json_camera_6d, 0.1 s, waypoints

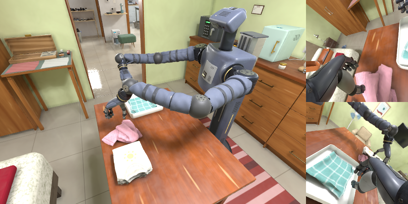R -158 -95 1047, 9 89 44, 40 38 -84, 22, tips 15 28 124, 21 65 125, 4 65 125, -12 66 122, -28 68 109. L -194 75 818, 2 86 50, 95 14 -28, 60, tips 15 -9 124, 21 -84 125, 4 -84 125, -13 -85 122, -28 -87 109. Base. Camera 679, 0 -80 -60
{"right": {"position": [-0.158, -0.095, 1.047], "rotation": [0.912, -0.250, 0.324, 0.400, 0.376, -0.836], "gripper": 0.022, "thumb": [0.015, 0.028, 0.124], "index": [0.021, 0.065, 0.125], "middle": [0.004, 0.065, 0.125], "ring": [-0.012, 0.066, 0.122], "little": [-0.028, 0.068, 0.109]}, "left": {"position": [-0.194, 0.075, 0.818], "rotation": [0.314, -0.485, 0.816, 0.949, 0.140, -0.282], "gripper": 0.060, "thumb": [0.015, -0.009, 0.124], "index": [0.021, -0.084, 0.125], "middle": [0.004, -0.084, 0.125], "ring": [-0.013, -0.085, 0.122], "little": [-0.028, -0.087, 0.109]}, "base": [0.000, 0.000, 0.000]}

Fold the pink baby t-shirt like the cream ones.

{"right": {"position": [-0.158, -0.094, 1.048], "rotation": [0.912, -0.246, 0.329, 0.403, 0.376, -0.834], "gripper": 0.022, "thumb": [0.015, 0.029, 0.124], "index": [0.021, 0.066, 0.125], "middle": [0.004, 0.066, 0.125], "ring": [-0.012, 0.066, 0.122], "little": [-0.028, 0.067, 0.109]}, "left": {"position": [-0.196, 0.085, 0.826], "rotation": [0.440, -0.430, 0.788, 0.893, 0.117, -0.434], "gripper": 0.060, "thumb": [0.015, -0.009, 0.124], "index": [0.021, -0.084, 0.125], "middle": [0.004, -0.084, 0.125], "ring": [-0.013, -0.085, 0.122], "little": [-0.028, -0.086, 0.109]}, "base": [0.000, 0.000, -0.001]}
